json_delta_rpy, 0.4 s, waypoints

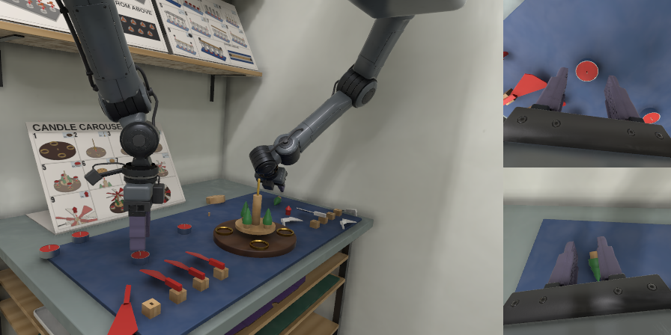R 419 -294 923, 25 -78 -57, -96 -29 -1, 31. L 362 283 914, 0 0 -100, 75 -66 0, 55. Base. Camera -207 644 1203, 61 -77 -19, -77 -63 7

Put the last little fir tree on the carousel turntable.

{"right": {"position": {"x": -7.5, "y": 2.3, "z": -7.8}, "rotation": {"roll": -4.1, "pitch": -1.3, "yaw": 0.0}}, "left": {"position": {"x": 0.3, "y": 0.0, "z": 0.2}}}
